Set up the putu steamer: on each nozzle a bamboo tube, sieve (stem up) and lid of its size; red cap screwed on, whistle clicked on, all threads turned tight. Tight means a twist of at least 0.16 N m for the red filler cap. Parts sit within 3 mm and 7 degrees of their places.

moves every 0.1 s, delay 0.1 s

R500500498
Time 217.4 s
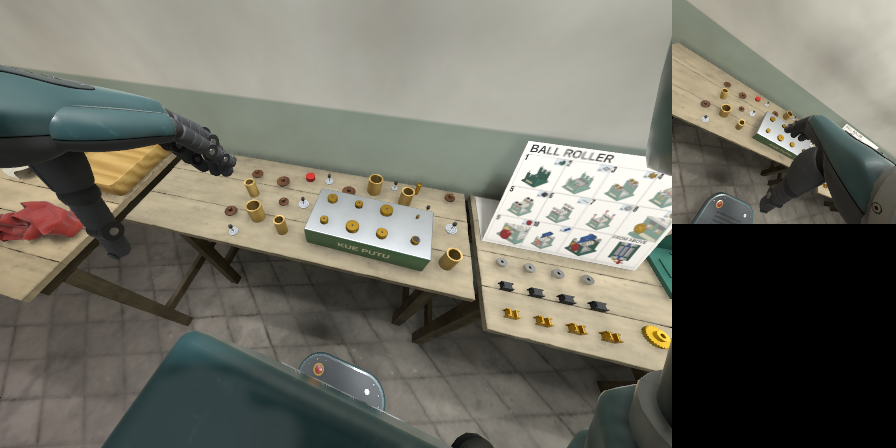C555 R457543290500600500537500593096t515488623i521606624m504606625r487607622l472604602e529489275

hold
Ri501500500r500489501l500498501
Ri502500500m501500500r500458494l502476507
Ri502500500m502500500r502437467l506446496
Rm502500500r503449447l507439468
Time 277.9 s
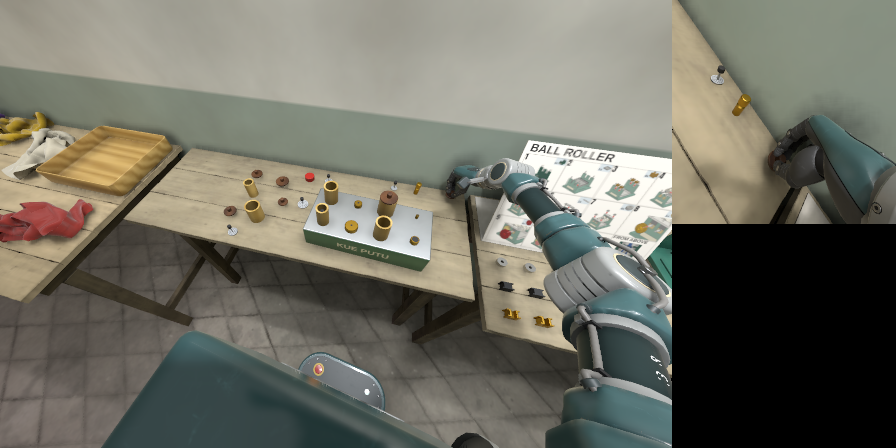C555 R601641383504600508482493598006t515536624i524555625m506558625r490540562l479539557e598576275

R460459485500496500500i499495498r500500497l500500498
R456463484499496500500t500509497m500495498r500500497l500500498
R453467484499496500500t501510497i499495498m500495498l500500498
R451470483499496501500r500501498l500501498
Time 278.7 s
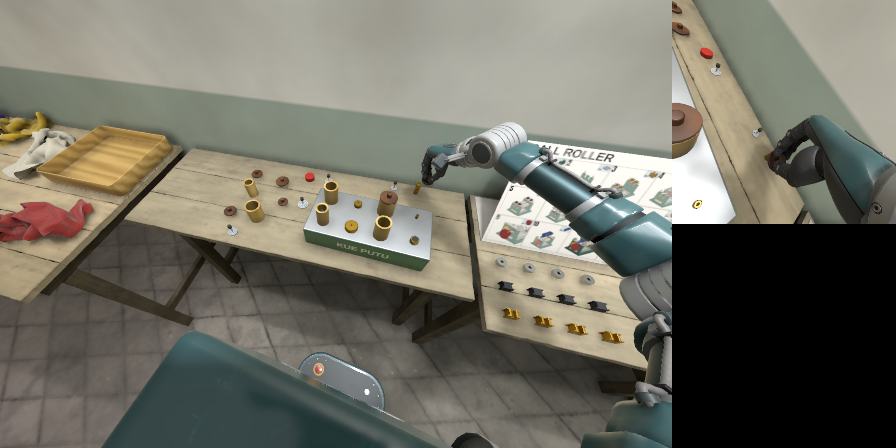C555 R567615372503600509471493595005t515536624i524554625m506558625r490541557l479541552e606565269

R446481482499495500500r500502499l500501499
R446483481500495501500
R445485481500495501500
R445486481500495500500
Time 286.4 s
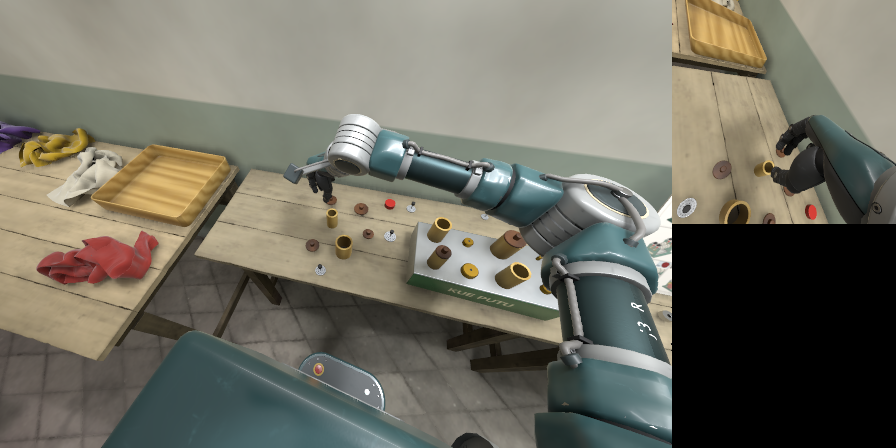C555 R493604347501600500451501587025t515527625i524567625m506566625r490540566l479539560e582561293

hold
hold
hold
hold
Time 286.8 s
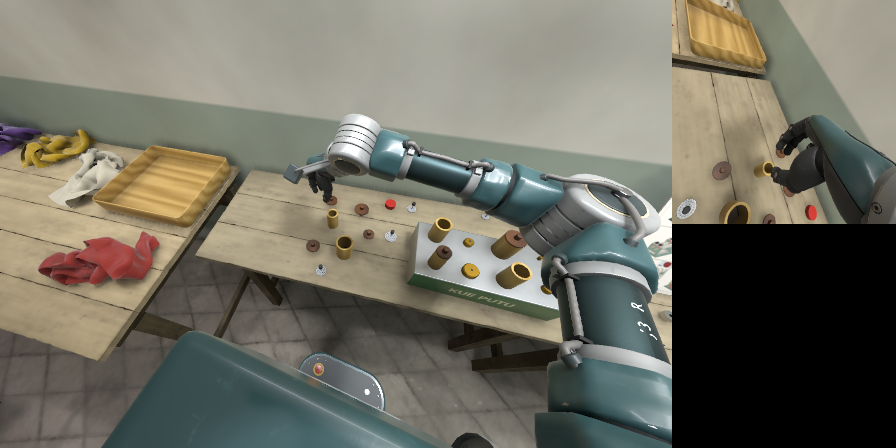C555 R492604347500600500451500587025t515527625i524567625m506566625r490540566l479539560e580561294

hold
hold
hold
hold
R502509504500501500500t500497500i500503500m500504500
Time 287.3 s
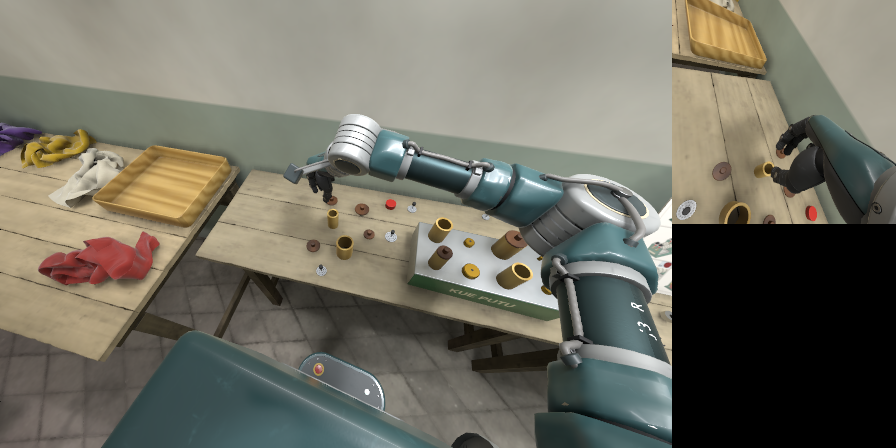C555 R492604347500600500451500587025t515527625i524567625m506566625r490540566l479539560e580561293

R505520508t500491500i500509500m500509500
R507534513500502500500t500490500i500511500m500511500
R509542515500503500500t500492500
R509546515500504500500
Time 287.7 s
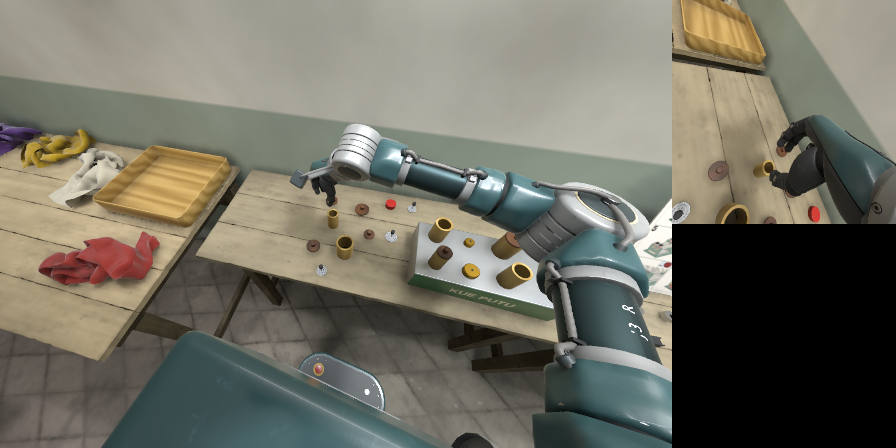C555 R495614351500600500453501588043t515518625i524576625m506576625r490540566l479539560e580568292

R509544515501504500500m500501500e497522496
R507538512501503500500e497517497
R505528509501502500500
R502515505
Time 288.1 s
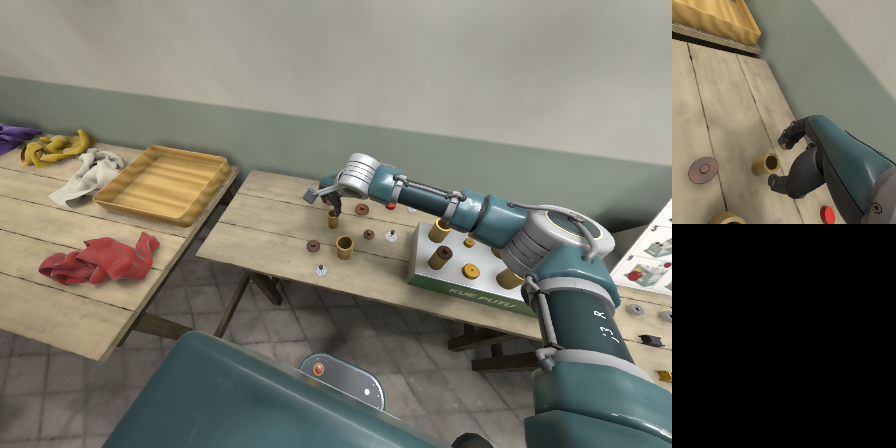C555 R498630356500600500457500590048t515516625i524578625m506578625r490540566l479539560e579574291

hold
hold
hold
hold
R498506499
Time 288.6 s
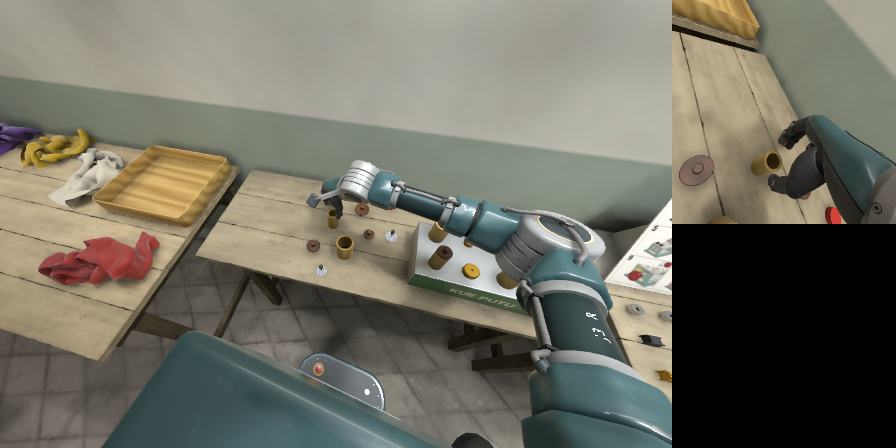C555 R499634358500600500458500591048t515516625i524578625m506578625r490540566l479539560e579576291

R497512499t500504500i500497500m500497500
R497518499t500506500i500495500m500495500
R498517499i500495500m500495500
R499513499t500505500i500495500m500495500
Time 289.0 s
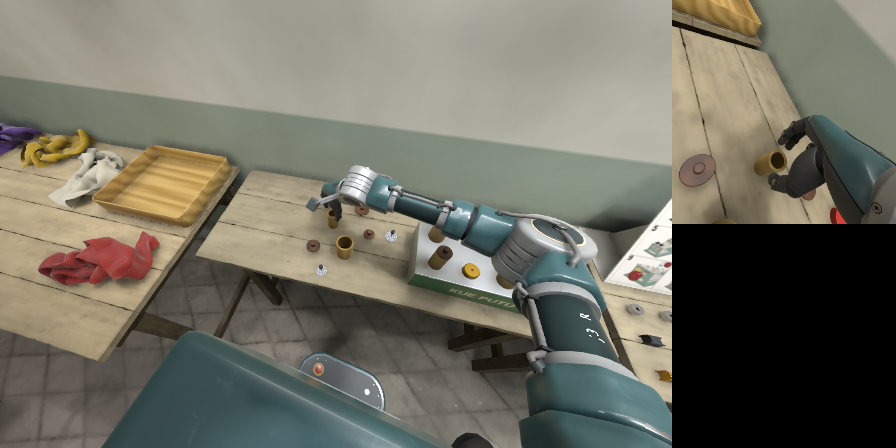C555 R499639358500600500458500591040t515520625i524575625m506575625r490540566l479539560e577580290

R499506499t500505500i500495500m500495500
Ri500495500m500495500
Rt500505500i500495500m500495500
R499500500t500502500i500499500m500499500
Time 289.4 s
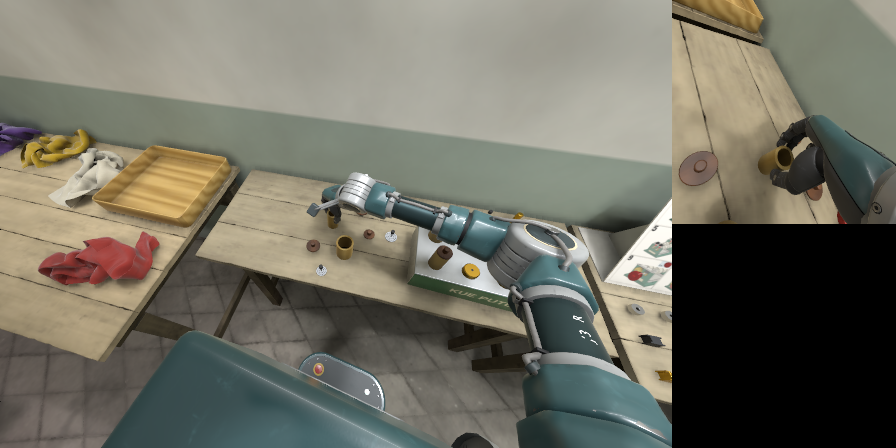C555 R499641357500600500458500591031t515523625i524569626m506569626r490540566l479539560e577581290

Rt501509498i499497499m500497499r500500499l500500499
R500498499t501516496i499494498m500495497r500500497l500500497
R503487498500502500500t502519495i499492498m500492497l501500497
R509473496500503500500t501517495i499491498r500500497
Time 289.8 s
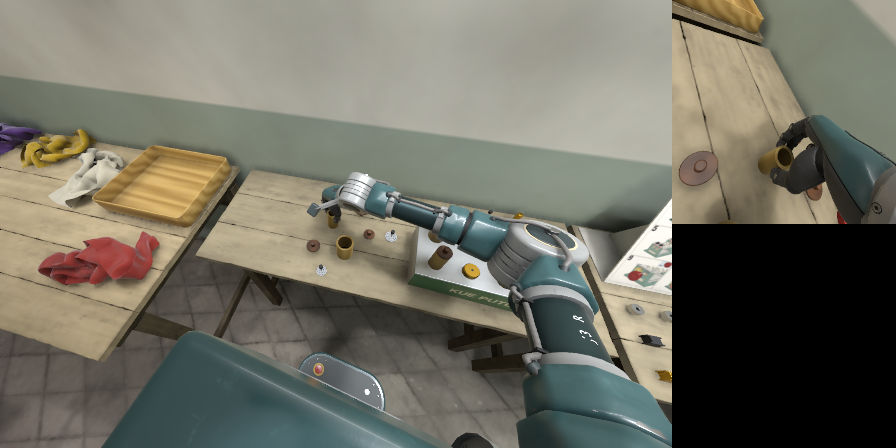C555 R499641357500600500458500591029t515525625i524569625m506569625r490540564l479539558e577581290

R521463493500505500500t501517495i498490498m500491497r500500497l501501498e521479495
R533460489499507500500r500500497l500500498e529477489
R542461486499509500500r500500497l500500498e535477482
R545465484500509500500r500500497l500500498e535480478
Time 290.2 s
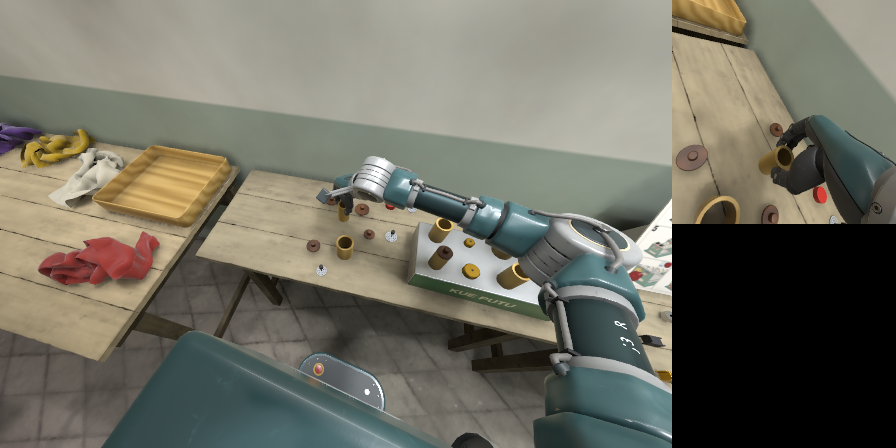C555 R509626354500600500466500594028t515526624i524569626m507569625r490540561l479540555e585574287

R547468484500510500500e536480474
R548471484499510500500r500501498l500501498
R549473484499510499500
R550476483499510499500
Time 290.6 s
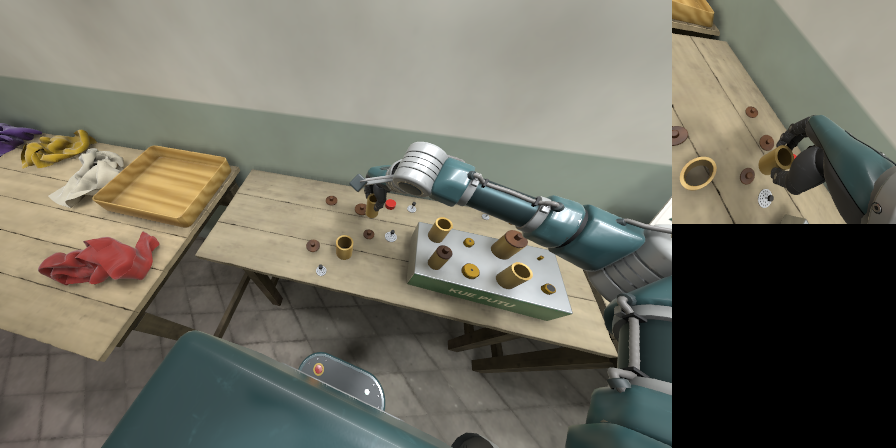C555 R529613348499600500480500598028t515526624i524569626m507569625r491540558l479540553e600566277

R551478483500510500500r499501498l500501498
R552480483500510500500e527486461
R553483483500510499500
R553485483499510499500r500502499
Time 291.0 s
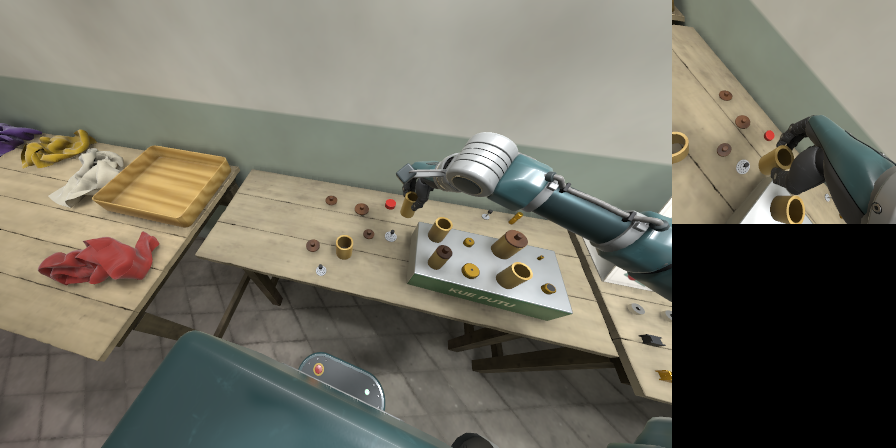C555 R551604341499600500494500600028t515526624i524569626m507569625r490541556l478542551e611560262

R554489482499510500500
R555493482500510500500
R555499482500509500500e513495456
R552503482500508499500
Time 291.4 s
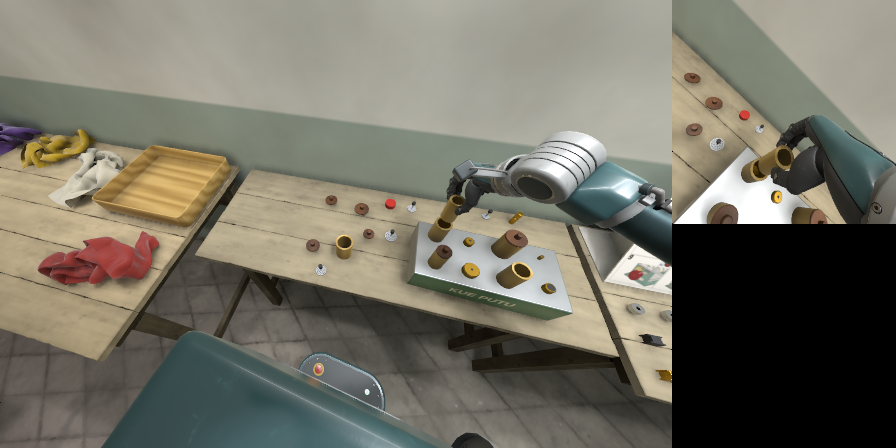C555 R573600333499600500509500600028t515526624i524569626m507569625r490543556l478542551e619557244

R544507485500507499500
R532509489499505500500
R517506494
R505502498500501499500
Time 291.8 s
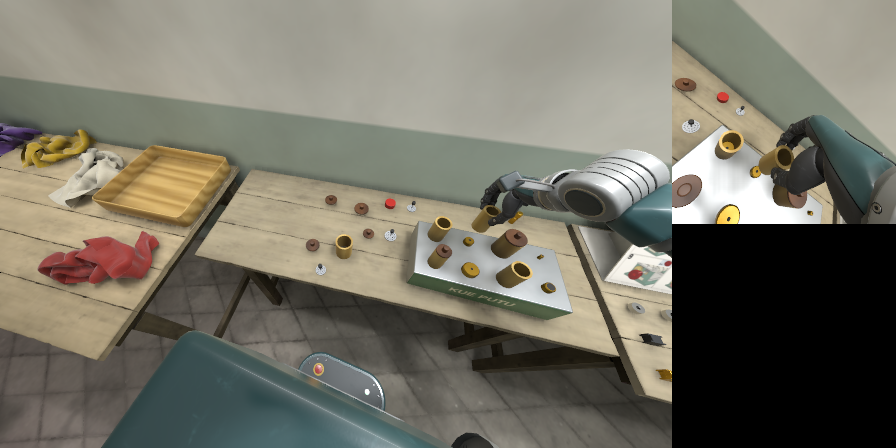C555 R591603328499600499517501599028t515526624i524569626m507569625r490543556l478542551e622557229

hold
hold
hold
hold
R499508499
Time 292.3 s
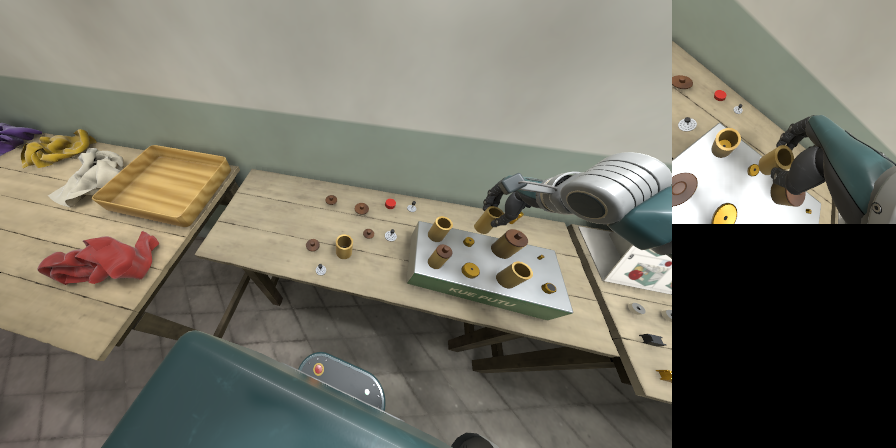C555 R591603328500600500518500598028t515526624i524569626m507569625r490543556l478542551e622557229

R498517498501500501500
R498524498
R498525498
R499523499
